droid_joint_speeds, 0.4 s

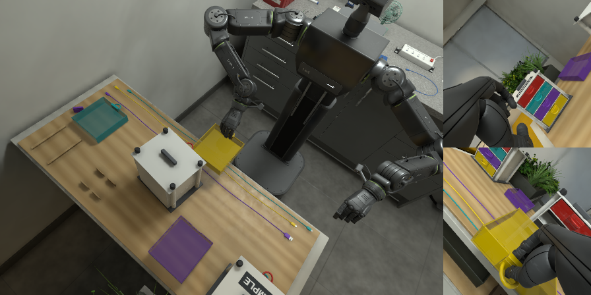R joints 87 54 -110 125 28 -58 83, 496 -148 103, 13 3 -99, 97 20 14, 4, tips 13 29 104, 18 46 107, 3 45 105, -11 42 103, -23 41 91. L joints 45 69 -39 109 51 -39 21, 601 316 256, 51 -3 -86, -81 32 -49, 15, tips 14 -20 90, 14 -59 91, 5 -37 62, -8 -34 55, -18 -33 50. Torso joints 800. Base. Camera 1065 98 1010, -47 -22 -85, -61 78 14

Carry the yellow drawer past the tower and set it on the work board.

[-0.11, -0.76, 0.16, -0.30, 0.06, -0.39, 0.24, 1.00, -0.003, 0.000, 0.001, 0.000, 0.000, 0.000, 0.000, 0.000, 0.000, 0.000, 0.008, 0.001, 0.000, 0.000, 0.000, 0.00, 0.00, 0.00, 0.00, 0.00, 0.00, 0.00, 0.81, 0.000, 0.000, 0.000, 0.000, 0.000, 0.000, 0.000, 0.000, 0.000, 0.000, 0.000, 0.000, 0.000, 0.000, 0.000, 0.001, 0.000, 0.000, 0.000]
